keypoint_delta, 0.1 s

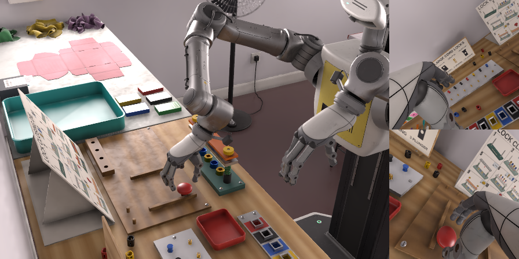R -29 831 1049, 1 100 0, -93 1 -37, 55, tips 13 16 134, 25 87 136, 7 87 135, -11 44 71. L 249 586 794, 0 100 0, 90 0 44, 104, tips 9 10 133, 25 -112 135, 7 -113 135, -11 -113 131. Base. Camera 882, 0 53 85, 100 0 0

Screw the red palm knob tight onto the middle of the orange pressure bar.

R501512499490501497507499503t501504500i500495500m500495500r500500500 L500500500 B500500500
